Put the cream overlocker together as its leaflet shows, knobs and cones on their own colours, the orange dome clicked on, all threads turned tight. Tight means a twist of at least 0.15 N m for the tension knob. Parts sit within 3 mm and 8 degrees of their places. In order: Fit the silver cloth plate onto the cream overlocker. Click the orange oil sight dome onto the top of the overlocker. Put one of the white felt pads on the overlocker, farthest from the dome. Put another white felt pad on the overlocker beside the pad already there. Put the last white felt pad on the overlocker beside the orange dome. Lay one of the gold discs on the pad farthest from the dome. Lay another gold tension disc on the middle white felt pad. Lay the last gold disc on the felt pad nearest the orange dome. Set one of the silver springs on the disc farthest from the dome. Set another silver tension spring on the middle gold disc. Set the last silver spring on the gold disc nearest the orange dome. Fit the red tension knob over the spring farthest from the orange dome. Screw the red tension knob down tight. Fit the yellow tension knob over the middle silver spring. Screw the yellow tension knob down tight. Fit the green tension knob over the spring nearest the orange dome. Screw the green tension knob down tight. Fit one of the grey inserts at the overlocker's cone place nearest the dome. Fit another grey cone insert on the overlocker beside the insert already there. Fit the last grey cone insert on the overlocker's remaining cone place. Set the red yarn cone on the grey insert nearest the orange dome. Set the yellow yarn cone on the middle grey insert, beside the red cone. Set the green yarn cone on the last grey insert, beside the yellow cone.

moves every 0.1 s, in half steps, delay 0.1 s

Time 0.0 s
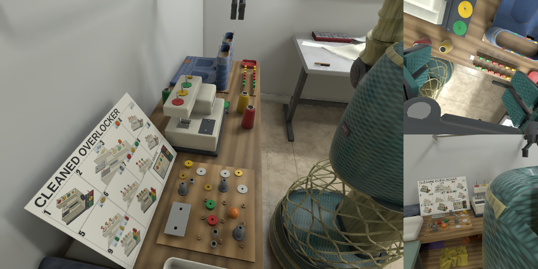C541 R533552496499600500512500599112e630465430

hold
B495500503
B482500511
B467499520
B460499526
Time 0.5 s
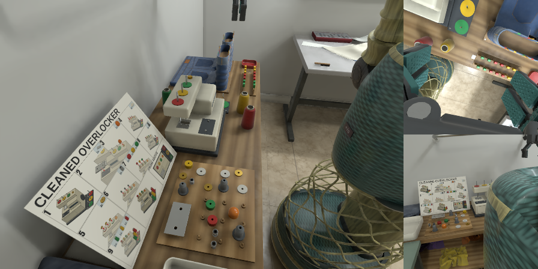C541 R537552491500600500509500600112e635465428

R503496495 B462499523
B473500516
R496504502
hold
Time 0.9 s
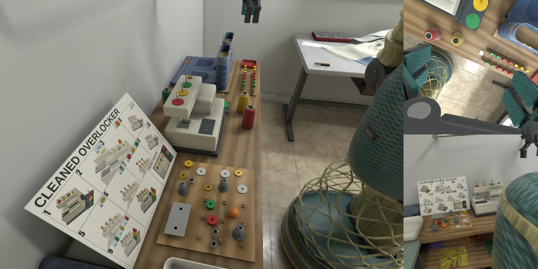C541 R544551483499600500504500600112e645465425

hold
hold
hold
hold
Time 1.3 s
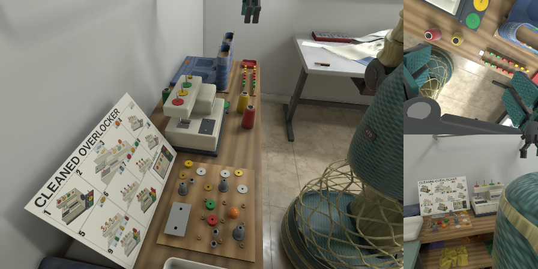C541 R544551483499600500505500600112e645465425

hold
R500500500
hold
hold
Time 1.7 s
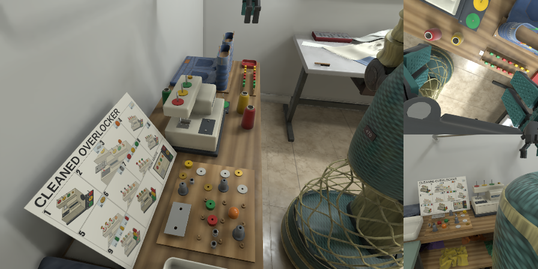C541 R544552483499600500505500600112e645465425

R492508480500500500460
R484516457500502500500
R472524432500508500500
R463530413500516500500
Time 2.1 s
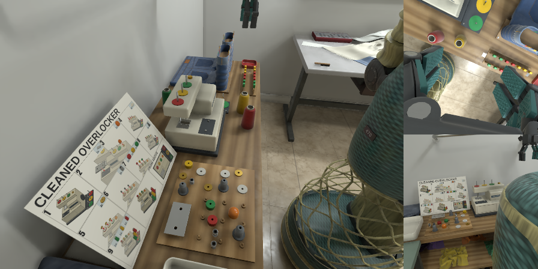C541 R540555475500600500507500600071e643466420

R460536404500524500500e476518444
R460538401500528500500e482514460
R461538402500532500500e487508484
R461536402500534500500e489502505
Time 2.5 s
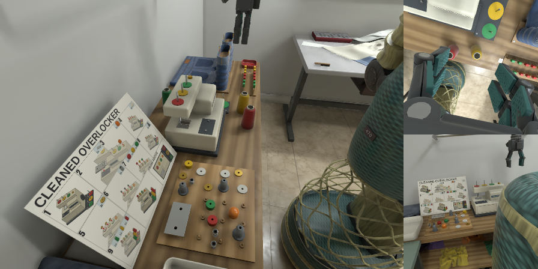C541 R532563454500600501527499596072e638469411

R460536401499534502500e487500518
R458536400499534502500e482502522
R458536400499534502500e475504522
R460536401497534500500e468506521
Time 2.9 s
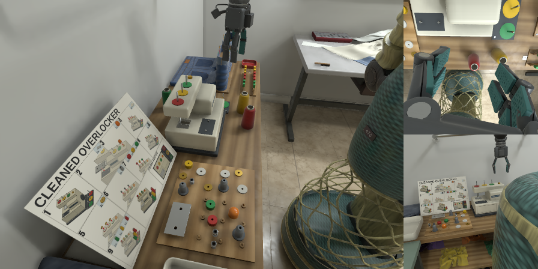C541 R523571433500600501550499586072e634470413

R460534401497534500500e463508521
R460536401499534502500e456514521
R458536400499534502500e453516518
R458538400499534502500e448520515
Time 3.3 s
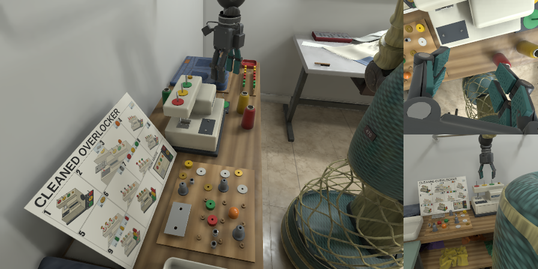C541 R515579411500600501570499571072e625473416

R458536402499534502500e444524514
R460536401499532502500e440530512
R460536401499532502500e440534502
R457538401499534502500e440540487
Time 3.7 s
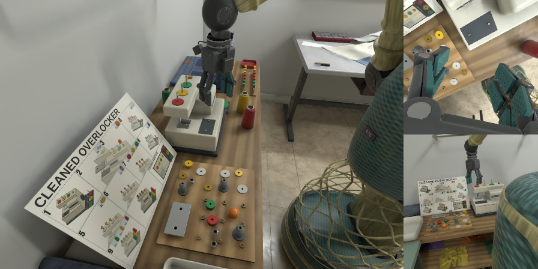C541 R506587390500600501586499552072e612480417

R458538400499534502500e436544487
R460540401497534500500e437546482
R459540405497534500500e438550481
R458540402499534502500e434558486
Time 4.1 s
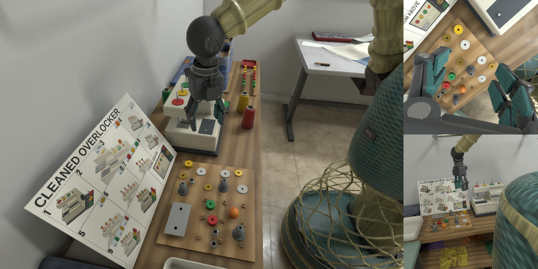C541 R498595369501600500596499528072e599490412

R458542402499534502500e431564491
R460544404499534502500e429570489
R459544405499534502500e430576485
R459546405499532502500e433582477
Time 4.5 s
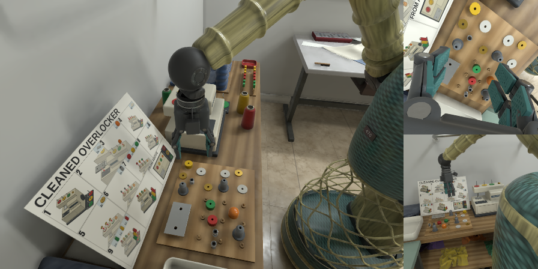C541 R489605348501600501600499503072e584505408

R461550406499528502500e440588468
R463556410499524502500e445592459
R468560424499518502500e450590467
R474560440499510502500e461580472
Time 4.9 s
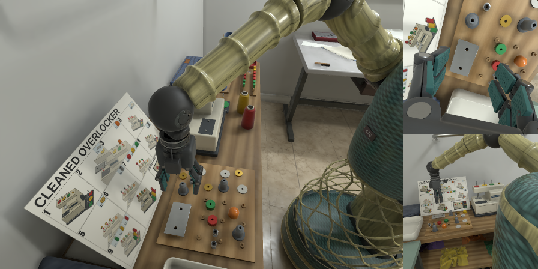C541 R482616329501600500599499485072e572525401

R484552467e477554481
R495540489
R499520502
hold
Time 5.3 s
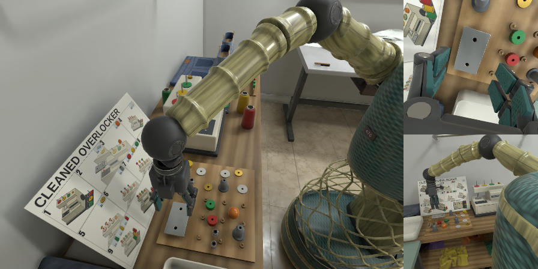C541 R480625324500600500599500483072e568533398

R499500502
hold
R500502500
R500518503
R501538506
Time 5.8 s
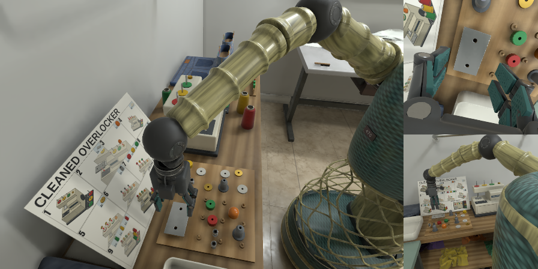C541 R480626325500600500599500483072e568533398

R501558506
R500568503
R502564501e485530497
R502550501e488524499
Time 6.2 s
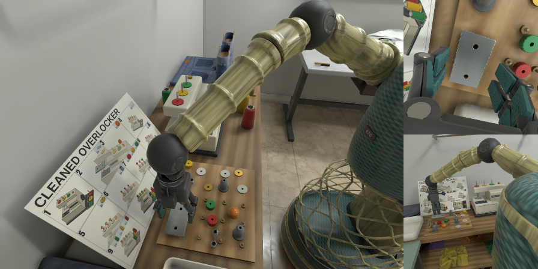C541 R480640325500600500599500483072e566538397

R500534503e493516500
R500522500e497510498
Re498504499
R501502498
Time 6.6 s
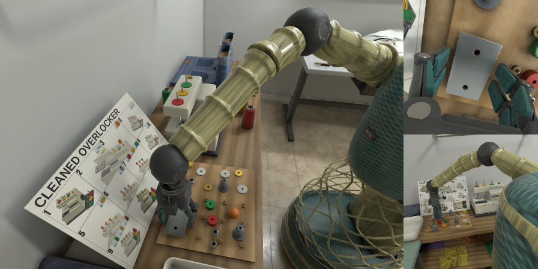C541 R480645326500600500599500484072e565541397

hold
hold
R500500500500502500479
hold
hold
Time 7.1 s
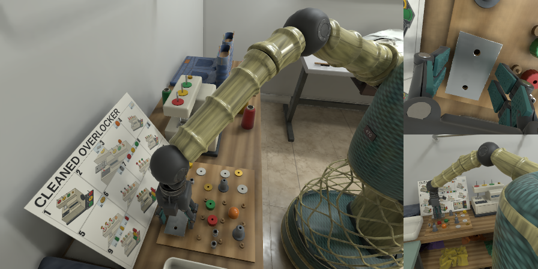C541 R480645325500600500598500483062e565541397

hold
R500496500
R500482500
R502462504
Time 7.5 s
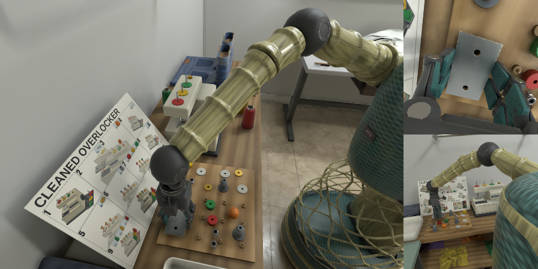C541 R480645325500600500598500483057e565540397

R511438515
R521426532e520434534
R537428555e525416554
R550440574e532408569
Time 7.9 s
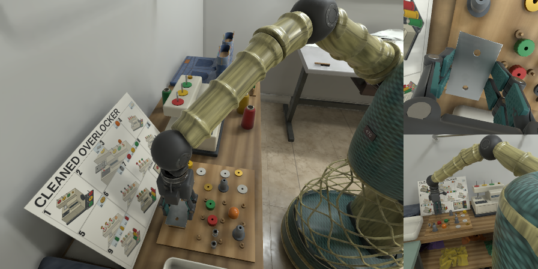C541 R483632330499600500598500483057e569526404

R558454587e536410574
R561464591501500498500e538418575
R555470595e538428575
R550472599e538438575
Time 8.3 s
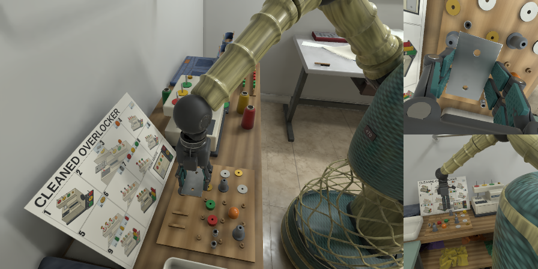C541 R495623349499600500598501483057e578508420

R543478603e535448579
R533482609501502498500e531456581
R521486613e526466582
R513490614e523476579
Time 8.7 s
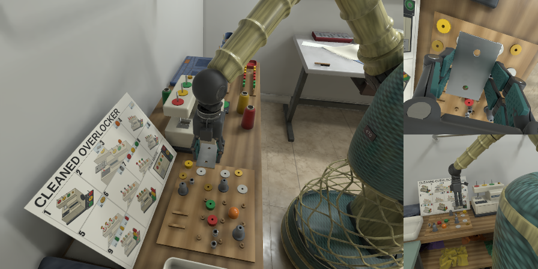C541 R503618371499600500598501482057e585498437

R503496614e516484578
R495500611e512492574
R491500606e511496568
R492502595e512500560
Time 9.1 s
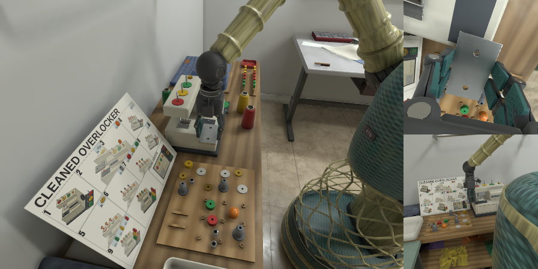C541 R503618395500600500598500482057e588496453

R495504570e507500542
R497506542e503502524
R499508519
R501510506
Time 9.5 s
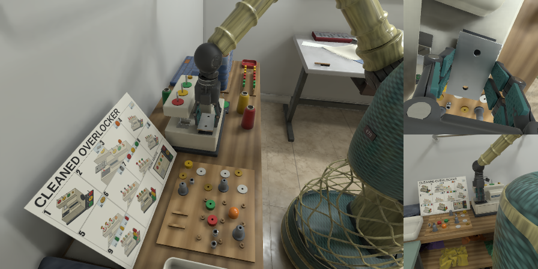C541 R502619408500600500598500482057e588496460

R500506500
hold
hold
hold
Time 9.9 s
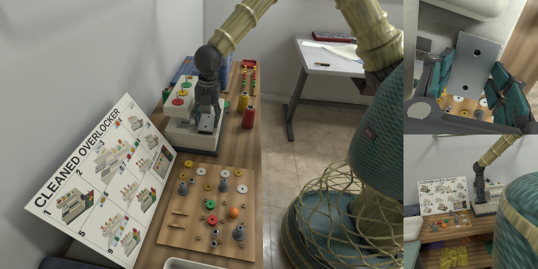C541 R502620409500600500598500482057e588497460

R501504498
R501510498
R501514498
R501512498
R500510500
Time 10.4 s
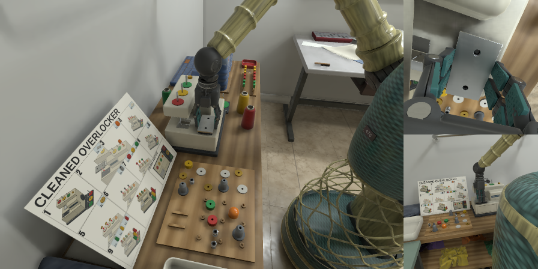C541 R502622408500600500598500482057e587497459

R500508500
hold
hold
hold
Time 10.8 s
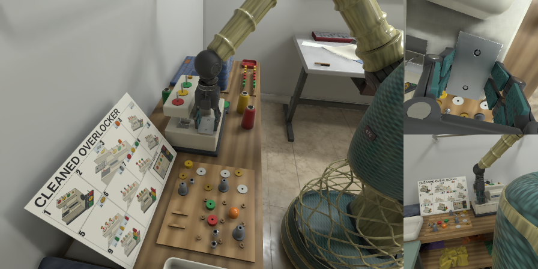C541 R502624408500600500598500482057e587498459

R500500500500500500510
R500500500500500500507
hold
hold
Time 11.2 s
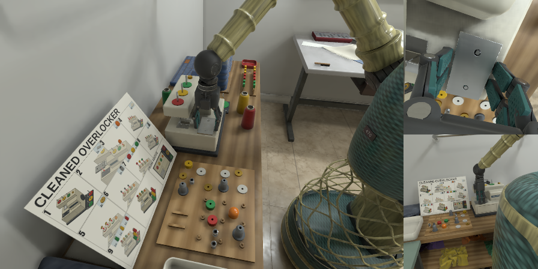C541 R502624409500600500598500482064e587498459

R501490498
R501470498
R502460494e514486508
R504464488
